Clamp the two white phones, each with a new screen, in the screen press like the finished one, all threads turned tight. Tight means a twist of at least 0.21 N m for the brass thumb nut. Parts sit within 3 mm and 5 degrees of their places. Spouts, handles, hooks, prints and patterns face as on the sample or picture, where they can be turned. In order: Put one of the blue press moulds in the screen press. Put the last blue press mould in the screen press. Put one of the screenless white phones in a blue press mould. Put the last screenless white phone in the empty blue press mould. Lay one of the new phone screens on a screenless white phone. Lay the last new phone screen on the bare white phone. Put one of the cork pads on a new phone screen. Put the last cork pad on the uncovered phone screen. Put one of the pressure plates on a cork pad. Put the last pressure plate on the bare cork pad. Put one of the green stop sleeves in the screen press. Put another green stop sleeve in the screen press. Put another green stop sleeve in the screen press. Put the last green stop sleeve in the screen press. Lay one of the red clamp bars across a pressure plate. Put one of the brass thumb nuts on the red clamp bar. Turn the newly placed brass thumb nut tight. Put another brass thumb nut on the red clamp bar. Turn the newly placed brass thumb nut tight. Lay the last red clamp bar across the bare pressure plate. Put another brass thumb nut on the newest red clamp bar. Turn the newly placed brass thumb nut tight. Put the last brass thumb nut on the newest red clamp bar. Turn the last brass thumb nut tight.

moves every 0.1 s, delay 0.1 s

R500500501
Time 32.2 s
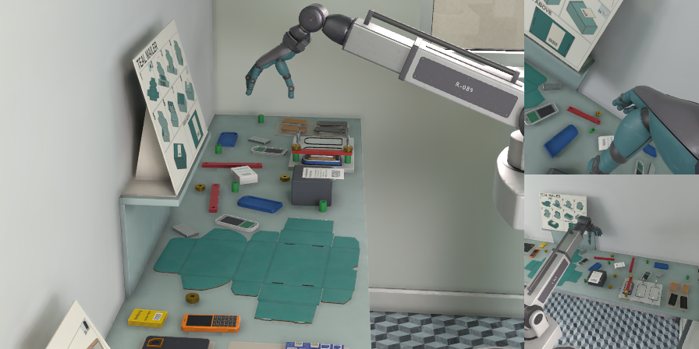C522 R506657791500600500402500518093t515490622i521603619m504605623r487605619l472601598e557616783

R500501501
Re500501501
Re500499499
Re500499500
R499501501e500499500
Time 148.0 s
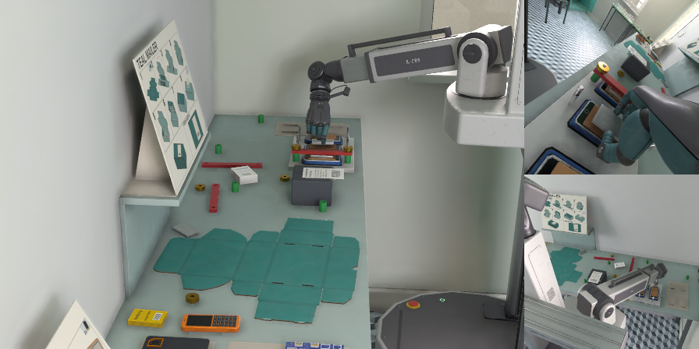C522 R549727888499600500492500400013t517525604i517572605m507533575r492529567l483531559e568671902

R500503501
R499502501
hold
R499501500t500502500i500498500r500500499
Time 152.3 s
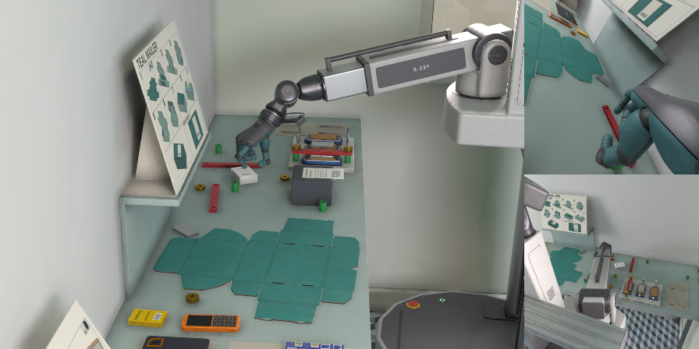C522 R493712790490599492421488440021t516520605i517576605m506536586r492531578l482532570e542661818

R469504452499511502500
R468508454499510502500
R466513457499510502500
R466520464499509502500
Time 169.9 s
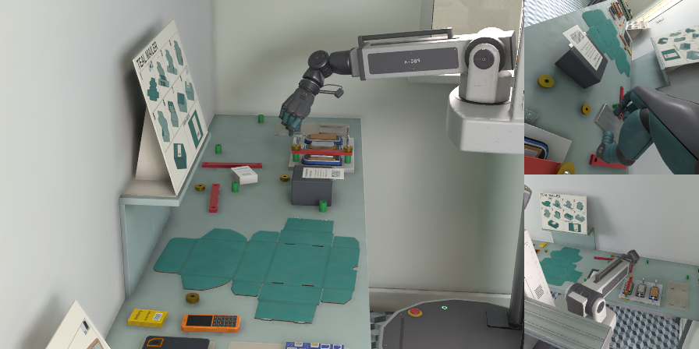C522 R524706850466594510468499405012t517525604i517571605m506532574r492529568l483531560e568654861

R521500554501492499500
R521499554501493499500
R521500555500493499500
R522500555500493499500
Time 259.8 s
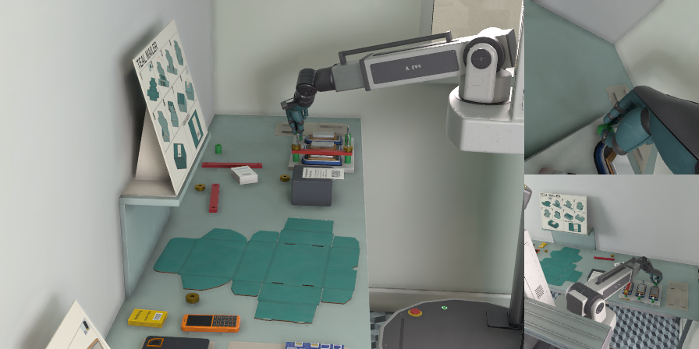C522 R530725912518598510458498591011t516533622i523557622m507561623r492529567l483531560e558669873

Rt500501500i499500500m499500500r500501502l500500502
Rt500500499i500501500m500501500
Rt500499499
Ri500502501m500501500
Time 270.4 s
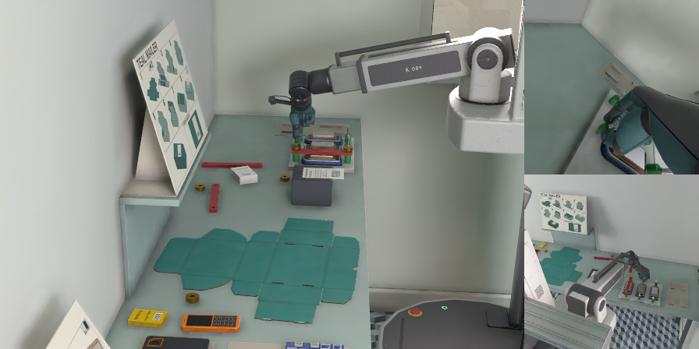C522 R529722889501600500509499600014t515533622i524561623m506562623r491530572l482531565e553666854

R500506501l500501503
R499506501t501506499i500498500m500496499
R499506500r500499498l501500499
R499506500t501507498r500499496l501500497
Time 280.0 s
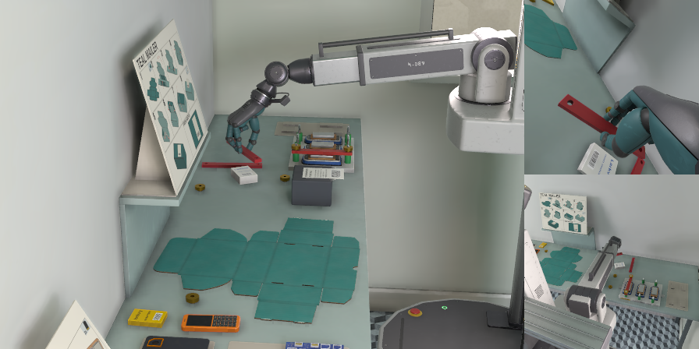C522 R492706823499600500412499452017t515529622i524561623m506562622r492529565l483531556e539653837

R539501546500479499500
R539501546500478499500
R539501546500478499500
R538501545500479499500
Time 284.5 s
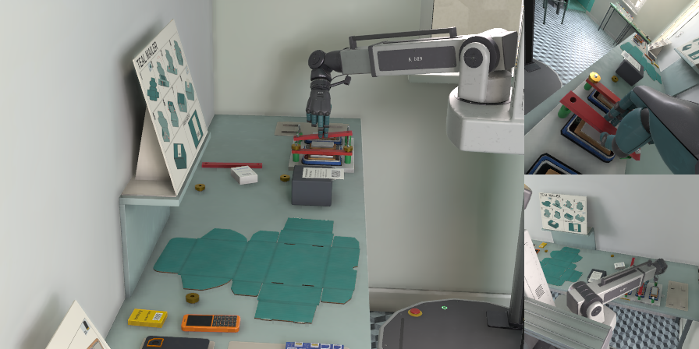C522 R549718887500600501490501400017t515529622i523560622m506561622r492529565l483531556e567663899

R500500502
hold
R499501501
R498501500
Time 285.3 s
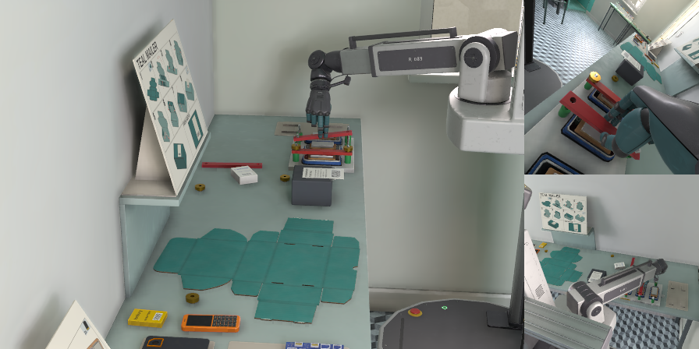C522 R549718887500600501491501400017t515529622i524560622m506561622r492529565l483531556e567663899

R500506500
R500507500
R501508500
R501509500
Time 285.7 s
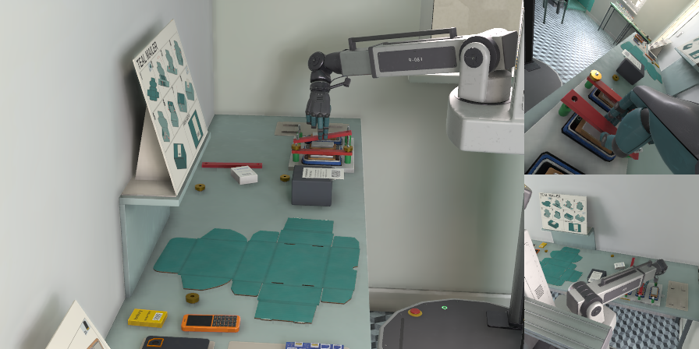C522 R549720887500600501491501400017t515529622i523560622m507561622r492529565l483531556e567664899

R499498500
hold
hold
hold
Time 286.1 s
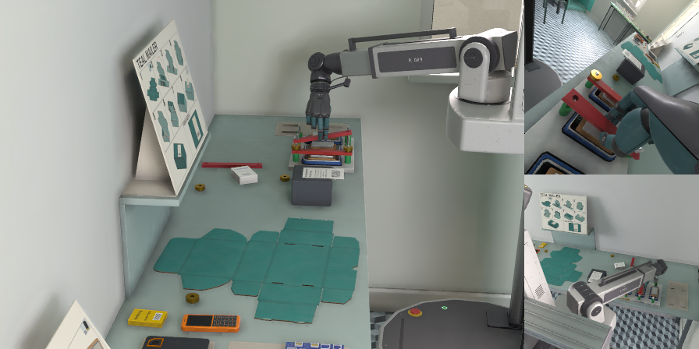C522 R549720887500600501491501400017t515529622i524560622m507561622r492529565l483531556e567664899

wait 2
R500499500
R501498501
R500498502
R499499501
R499499499
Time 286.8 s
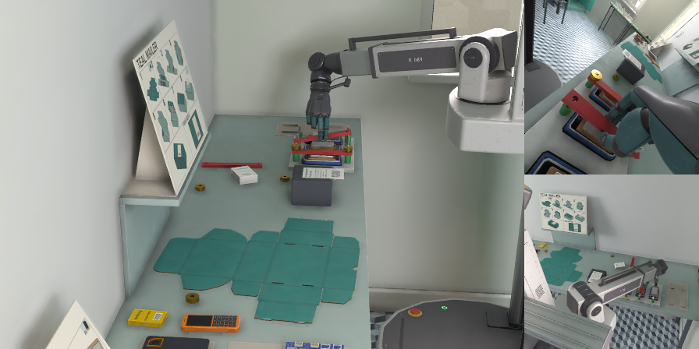C522 R549720887500600501491501400017t515529622i524560622m507561622r492529565l483531556e567664900

R499499498
R499499498
R500499498
hold
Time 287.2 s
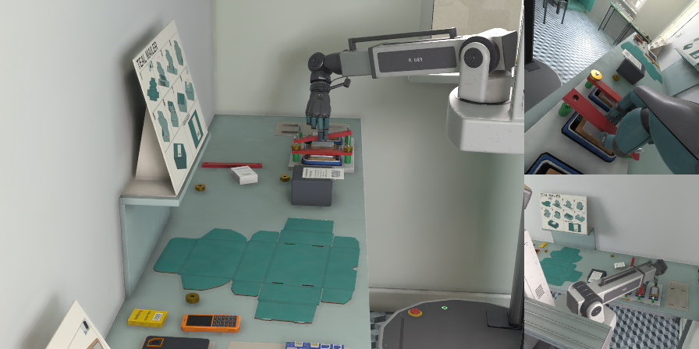C522 R549720886500600501491501400017t516528622i524560622m507561622r492529565l483531556e567664899

R501500500
R501500501
hold
R500500501
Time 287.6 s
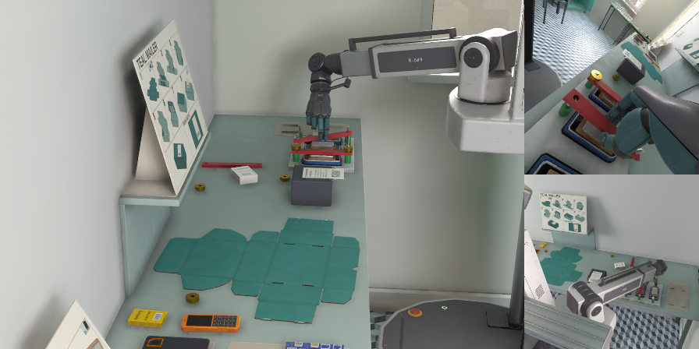C522 R549720887500600501490501400017t515529622i523560622m507561622r492529565l483531556e567664899

R500503501
R500505501
R500507501
R500508501
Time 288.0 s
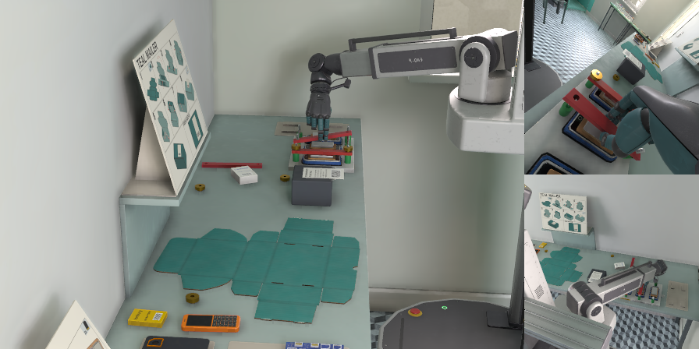C522 R549720887500600501491501400017t515529622i523560622m507561622r492529565l483531556e567665899

R499499501
hold
R499496500
hold
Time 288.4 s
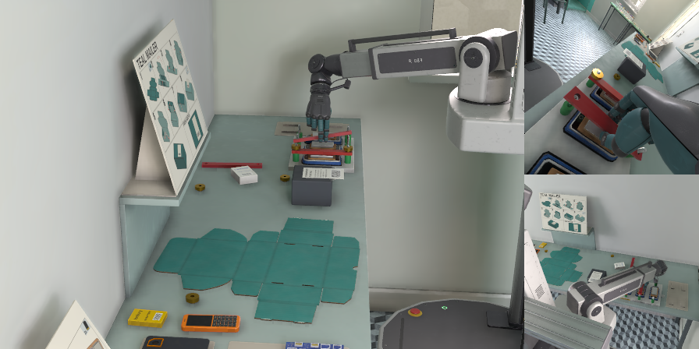C522 R549721887500600501491501400016t516530622i524560622m507561623r492529565l483531556e567665899

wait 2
R499498500504500500500
R499498499507500500500
R499498498509499501500
R499498498509499502500
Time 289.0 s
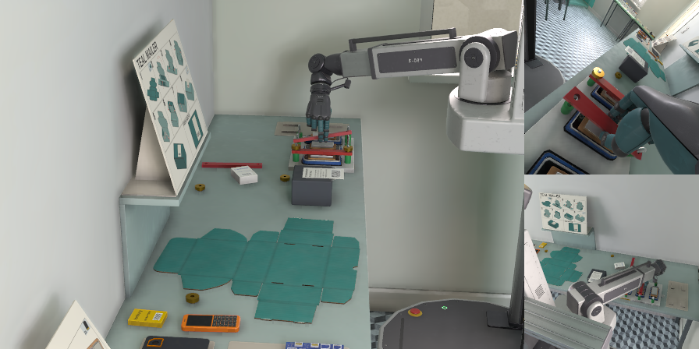C522 R549721887500600506491506401016t516530622i524560622m507561623r492529565l483531556e567664897

R499498498507499503500t501519493i498491497m499493497
R499498499504500503500
R499498500502500502500
hold
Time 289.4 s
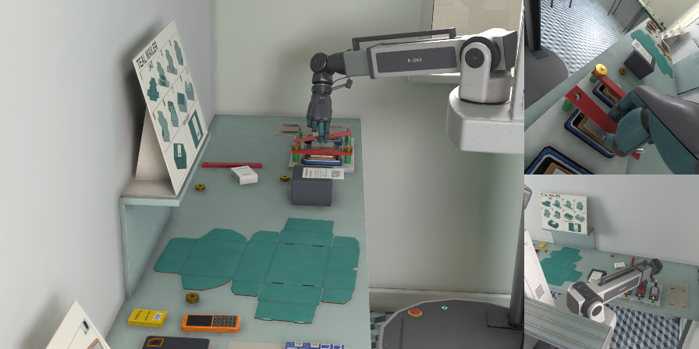C522 R549721887496599515491515402015t517530622i523560622m507561622r492529565l483531556e569662892

hold
hold
R499497500499500501500
R500496500499501502500t500518494
R500495500499501503500
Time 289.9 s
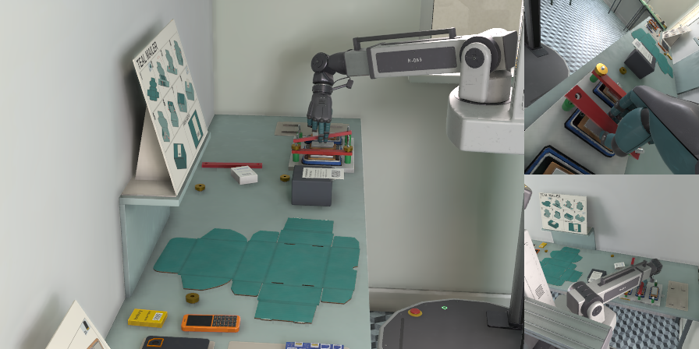C522 R549721887495599515491515402015t516530622i523560622m507561622r492529565l483531556e570662892

R500494500500500503500
R500494500500500503500
R500493499500500504500
R500500500500500500500t499517494m499490496
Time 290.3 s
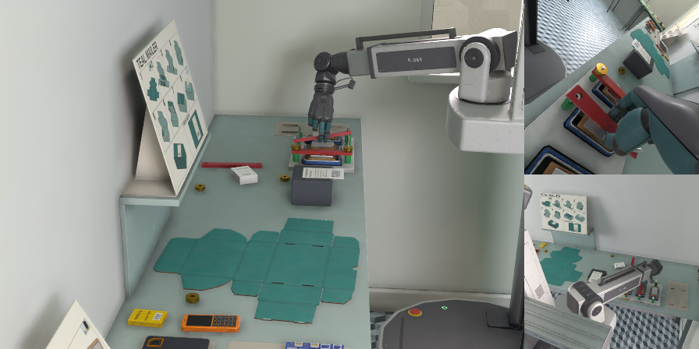C522 R549721887491598515490514402016t516531622i523561622m507563623r492529565l483531556e572662892

R499500500500500499500
R499499500
hold
hold
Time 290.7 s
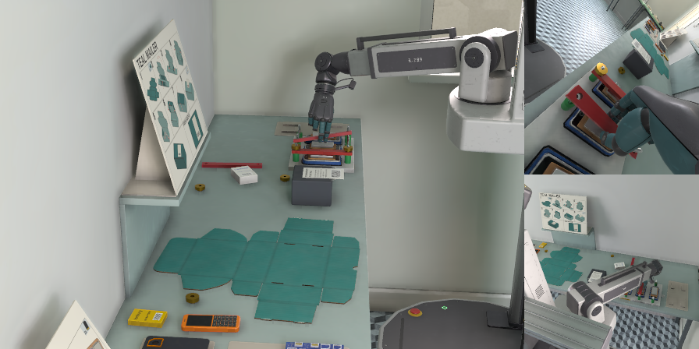C522 R549721887491598515490514402016t515531622i523560622m507562623r492529565l483531556e572662892

hold
R499500500500500502500
R499502500500500503500
R499502500
hold
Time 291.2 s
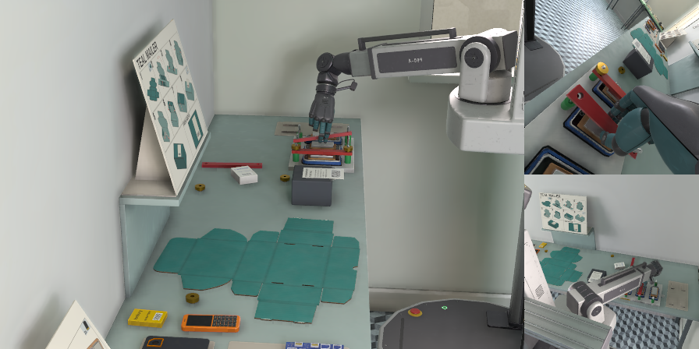C522 R549721887488598515489514402016t516531622i523560622m507562623r492529565l483531556e574663892

R499501500
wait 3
R499501500501500502500
R499501500501500504500
R499501500501500504500
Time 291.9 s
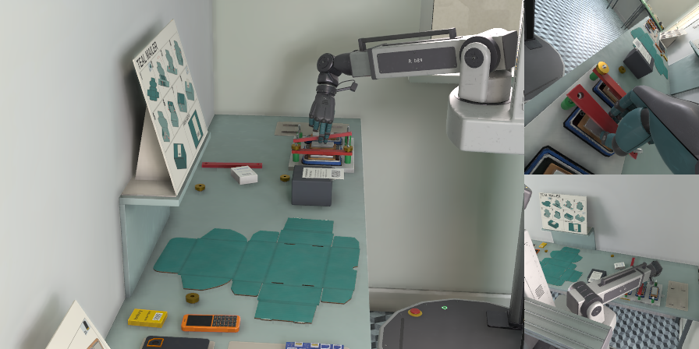C522 R549722887487598516489515402015t515531622i523560622m507561623r492529565l483531556e574663891

R499502500501500503500
hold
R499501500500500502500i500493499m499493497
R499501500500500502500
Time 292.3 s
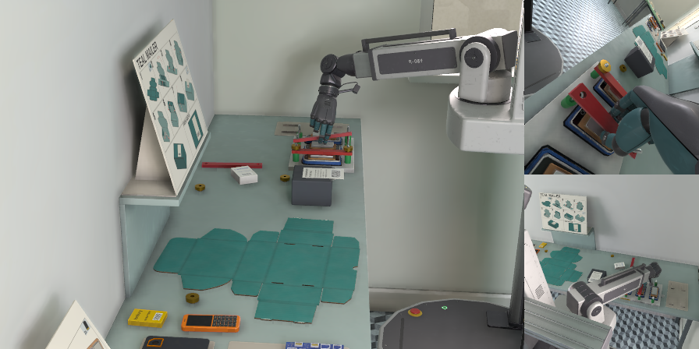C522 R549722887483597518488516402013t515531622i523558622m507560622r492529565l483531556e577663890

R499501500500500502500
R499502500501500502500
hold
hold
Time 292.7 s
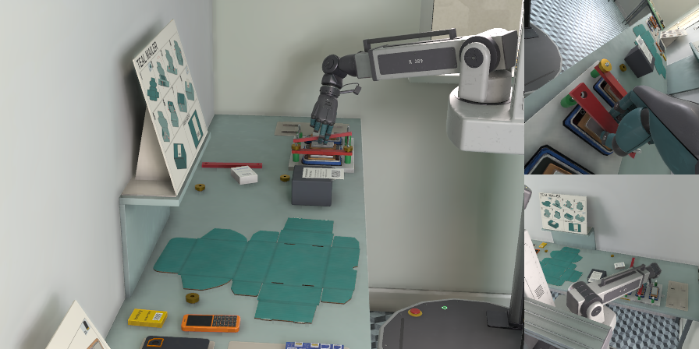C522 R549723887480596518488516402013t515531622i524558622m506560622r492529565l483531556e578663890

R499502501t500518493
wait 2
Rt500509497i499497499m500497499r500500499
R499501500t500500501i500501500m500501500r500499500l501500500
Rt500499500r500500499l500500499
R499500501m500501500r500500499l499500500
R499499501t500500499i500502500m500501500l500500501
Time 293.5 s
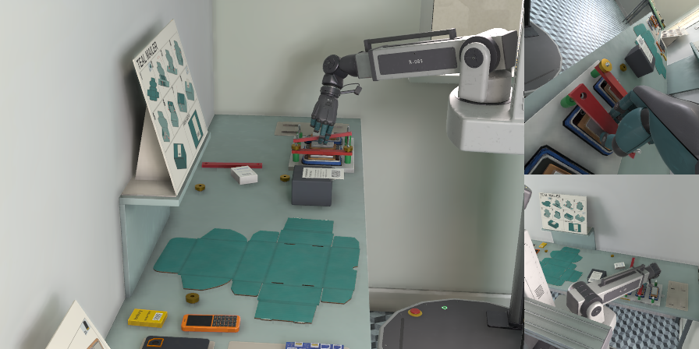C522 R549723886480596519488516402016t514528623i524558622m506560622r492528565l483531556e578663889

Rm500502500l500500501
R500499500t500496499i500506501m500505500r500500501l501500501
R500499500t500493499i500513500m500509500r500500503l500500506
Rt501492499i500514500m500509500r500502509l500499507
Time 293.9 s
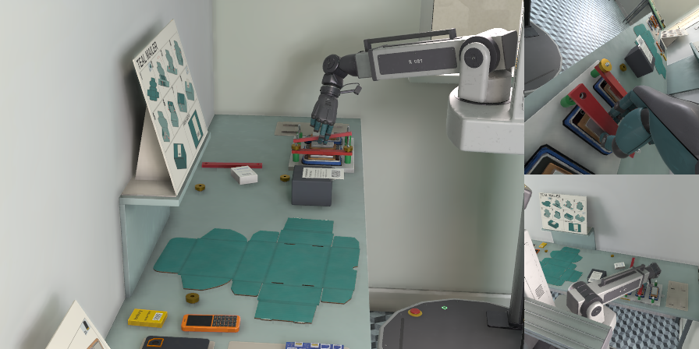C522 R550722886480596519488516402022t514526622i524562623m506564622r492528565l483531556e578663889

Rt501497500i500508500l499501507
Rt501501500r500501505l500501505
Rr499501505l500502507
R498500501r499501504l500501506
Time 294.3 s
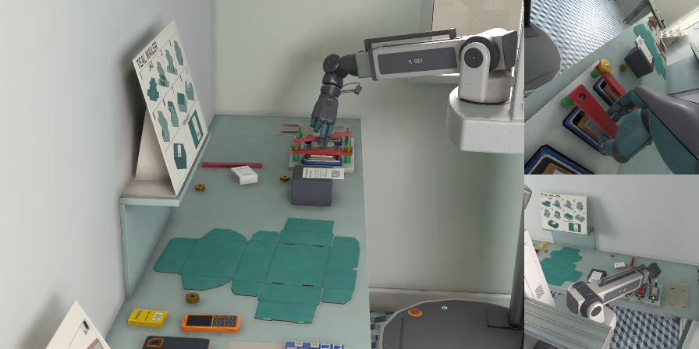C522 R550722886480596519488516402036t515521622i524573623m506572622r492530573l482531564e578663889

R492498501498500498500
R486497502497500494500r500501501
R482497503495500491500l500501502
R480498503494500489500
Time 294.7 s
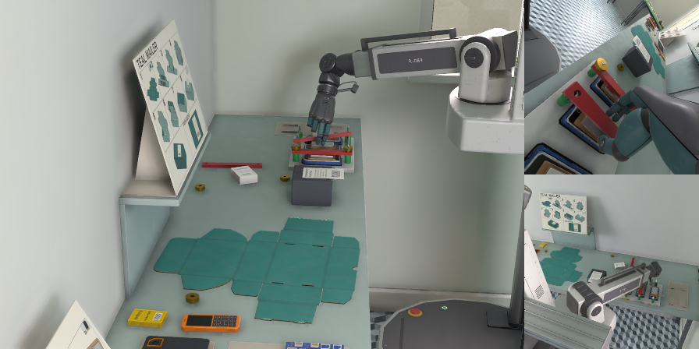C522 R546721887485598516488514402034t515523621i524572623m506572622r491531578l482532569e571663893

R479499502493500488500
R480500502493500488500l500500501
R480502503493500489500
R480503503494500489500
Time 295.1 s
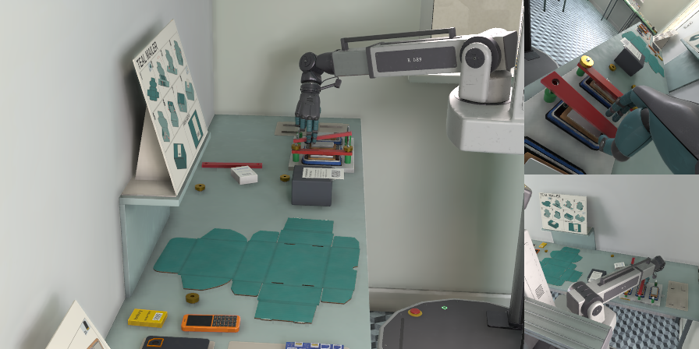C522 R540721887499600507490507401034t515523621i524572623m506572622r491532578l482532570e559664897

R481503503495500490500
R484503502496500493500
R491502501497500496500
R497501500
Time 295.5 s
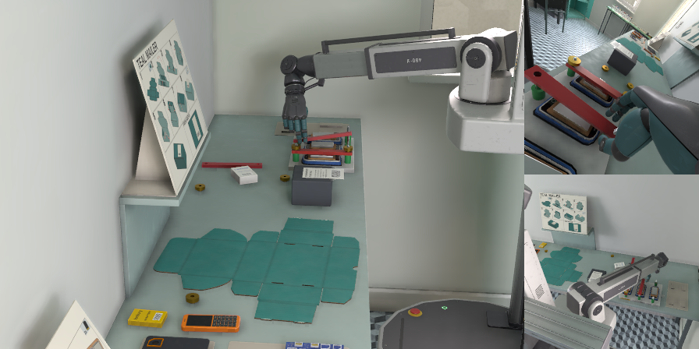C522 R533722888513599500491501400034t515523621i524572623m506572622r491532578l482532570e545668903

hold
hold
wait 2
Rt500502501i500496500m500498501
Rt500504501i500494500m500496501
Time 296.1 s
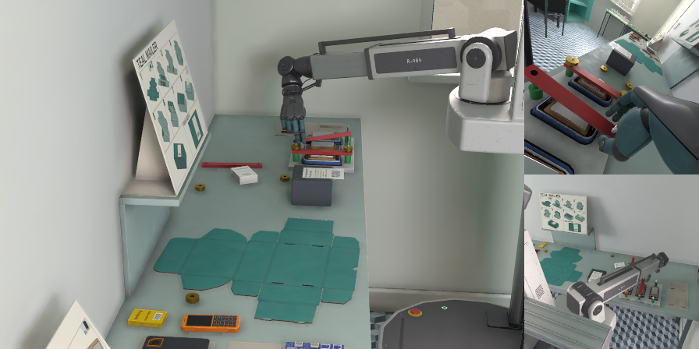C522 R532722888514599499491500400034t515523621i524572623m506572622r491532578l482532570e544668903

Ri500494500m500496500
Rt500505500i500494500m500494500
Rt500505500i500494500m500494500
Rt499505499i500494499m500495500
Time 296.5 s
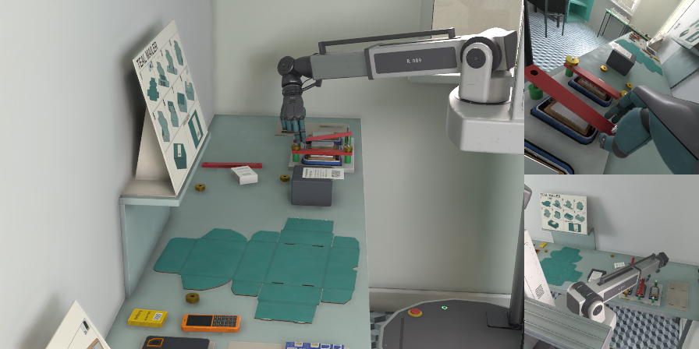C522 R532722888514599499491500400023t516527622i524565623m506566623r491532578l482532570e544668903

Rt500501500i500494499m500494500
Rt500502499i500499500m500499499
Rt501510497i499496499m500496498r500499498l501500499
Rt501518494i499494499m500494497r500499496l501499496
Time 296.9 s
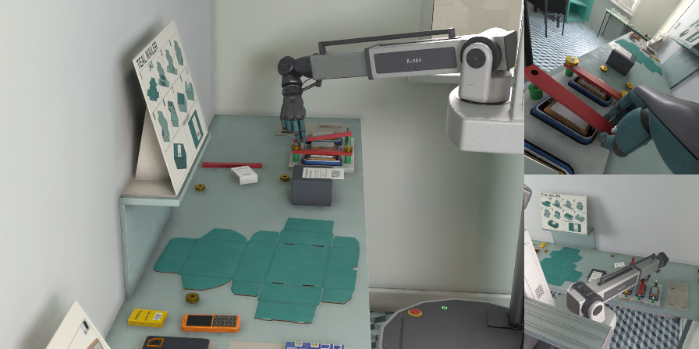C522 R532722888514599499491500400020t515528623i524562623m506562623r491532578l482532570e544668903

Rt502521493i498491498m500491497l502499496
R499500500t502519494r500499496l502499496
Ri498490497m499490496r500499496l502500496
Rr500499496l501499496
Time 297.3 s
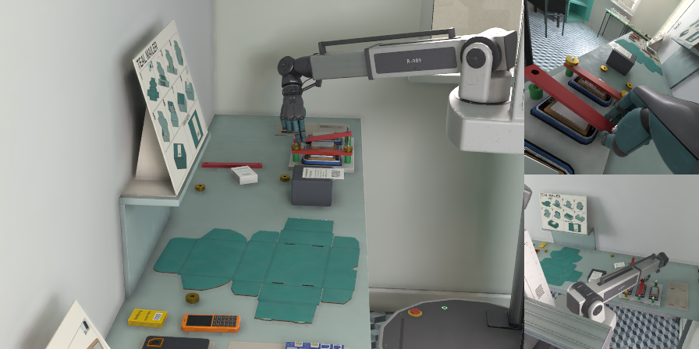C522 R532722888514599499491500400017t515530622i523562623m507563623r491531575l483531566e544668903

Rt502518493r500499496l501499496
Ri499490498r500499496l500499496
hold
Rr500499496l500500498
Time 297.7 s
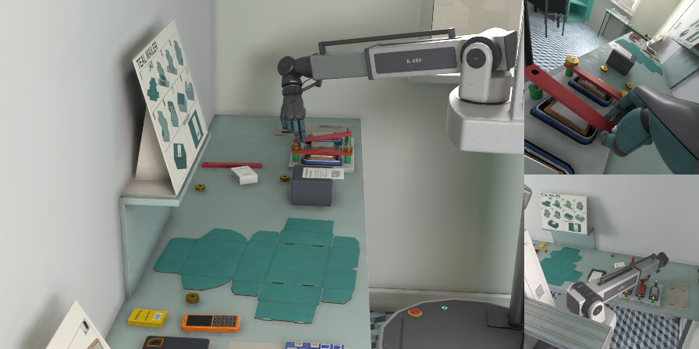C522 R532722888514599499491500400017t515530622i523562623m506563623r492529571l484530561e544668903

Rr500499496l500501498
hold
Rr500500496
R499499501500500501500
R500499501500500502500
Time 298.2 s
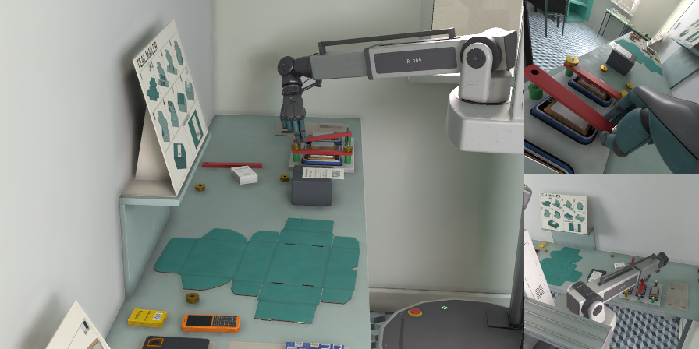C522 R532722888514599499491500400017t516530622i524562623m506562623r492528566l483531557e544668903

R500498500500500503500
R500498500501500503500r500500497l501500500
R500498500501500503500
R500498500500500503500
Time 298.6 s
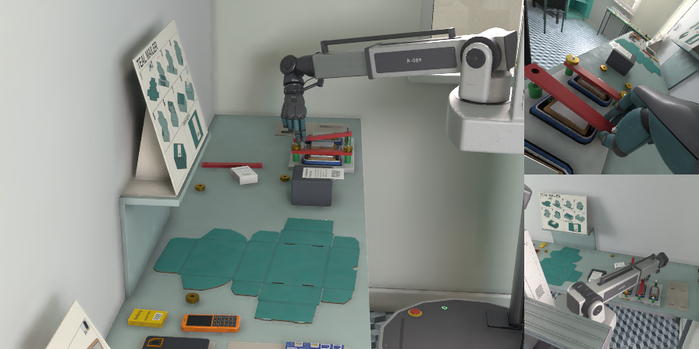C522 R532721888510599499491500400017t516530622i524562623m506562623r492528565l483531557e546667903

R500497500500500503500
R500497501500500503500
hold
hold
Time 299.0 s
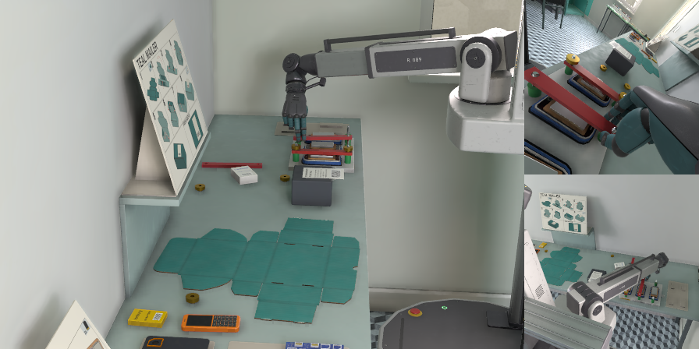C522 R532720888506600499491500400017t516530622i524562623m506562623r492528564l483531556e548666903

R500500500
hold
hold
hold
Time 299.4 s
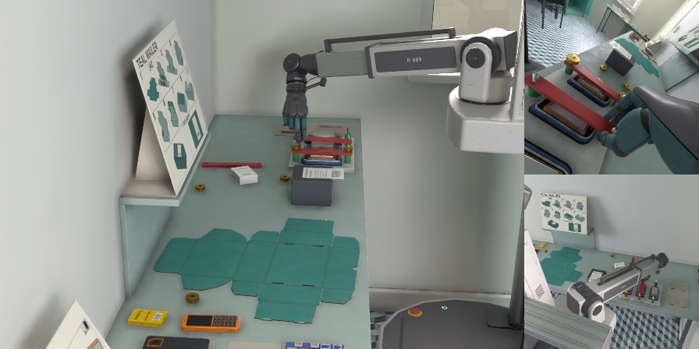C522 R532720888506600499491500400017t516530622i524562623m506562622r492528564l483531556e548666903

hold
hold
R499501500500501500500
hold
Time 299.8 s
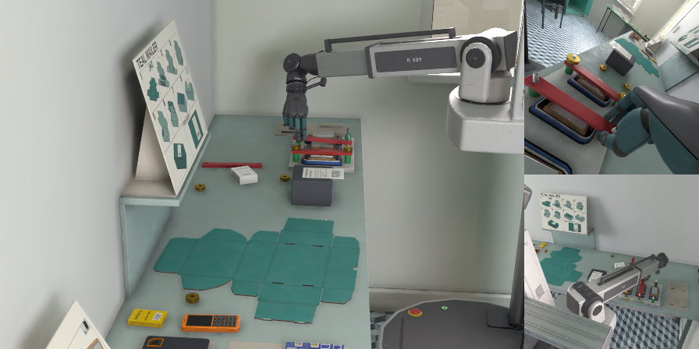C522 R532720888506600499491500400017t516530622i524562623m506562622r492528564l483531556e548666903

R499502500
R499503501
R499503501
R500503500
